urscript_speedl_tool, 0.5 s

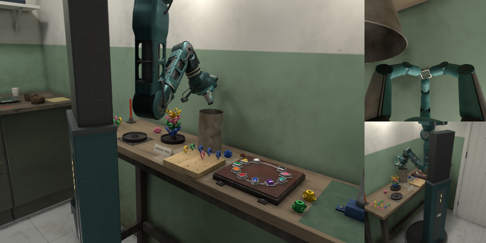R 120 190 1117, 43 55 72, -27 -69 68, 22, tips 0 -19 136, 16 9 136, -17 10 136. Base. Camera 1254, 1 27 96, 100 -3 0

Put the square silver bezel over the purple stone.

speedl(in_tool([-0.135, -0.249, -0.066, 0.56, 0.53, -0.68]), a=5)
rq_move(243)
set_thumb([0.000, 0.000, 0.000])
set_index([0.000, 0.000, 0.000])
set_middle([-0.002, -0.002, -0.002])
set_base([0.000, 0.000, 0.000])
